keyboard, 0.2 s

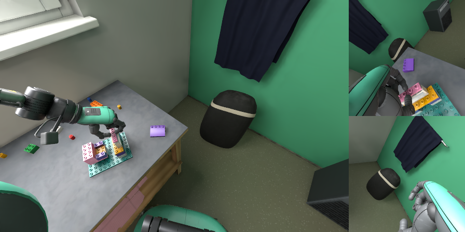R 351 152 136, 0 100 1, 21 -1 98, 28, tips 16 17 107, 16 76 108, 7 43 74, -10 40 66, -22 40 59. L -236 413 245, 1 100 -4, -89 -1 -45, 4, tips 18 -33 107, 18 -59 109, 6 -45 62, -10 -43 56, -22 -42 51. Base. Head 12 40. Camera 508, -4 79 61, 100 5 0

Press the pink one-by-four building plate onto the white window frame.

L> f2 x4
